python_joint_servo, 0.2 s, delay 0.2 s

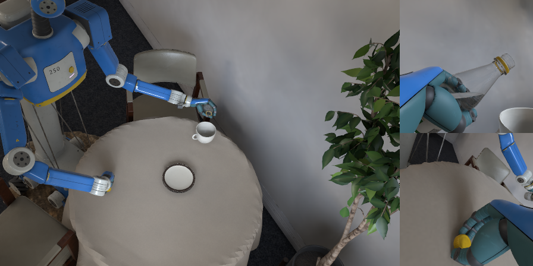R joints 47 43 -76 74 111 -55 -92, 480 -125 736, 0 1 -100, -37 93 1, 26, tips 15 25 125, 22 65 126, 4 67 126. L joints 10 12 30 65 -37 10 82, 631 516 812, 86 -6 -51, -38 -74 -56, 2, tips 16 -37 120, 22 -58 121, 5 -49 113. Torso joints 657. Base. Camera 1209 -778 2402, -27 56 -78, 81 58 13
right.servo_j([0.829, 0.756, -1.328, 1.300, 1.938, -0.955, -1.605])
right.gripper.move(0.026)
right.move_thumb(0.015, 0.025, 0.125)
right.move_index(0.022, 0.065, 0.126)
right.move_middle(0.004, 0.067, 0.126)
left.servo_j([0.169, 0.201, 0.529, 1.128, -0.639, 0.167, 1.433])
left.gripper.move(0.002)
left.move_thumb(0.016, -0.037, 0.120)
left.move_index(0.022, -0.058, 0.121)
left.move_middle(0.005, -0.049, 0.113)
torso.move(0.657)
base.move(0.000, 0.000, 0.000)

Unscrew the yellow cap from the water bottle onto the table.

right.servo_j([0.845, 0.790, -1.329, 1.353, 1.940, -0.958, -1.575])
right.gripper.move(0.059)
right.move_thumb(0.015, 0.010, 0.123)
right.move_index(0.021, 0.081, 0.125)
right.move_middle(0.004, 0.083, 0.125)
left.servo_j([0.174, 0.188, 0.548, 1.125, -0.733, 0.142, 1.284])
left.gripper.move(0.000)
left.move_thumb(0.021, -0.070, 0.103)
left.move_index(0.020, -0.041, 0.115)
left.move_middle(0.005, -0.046, 0.111)
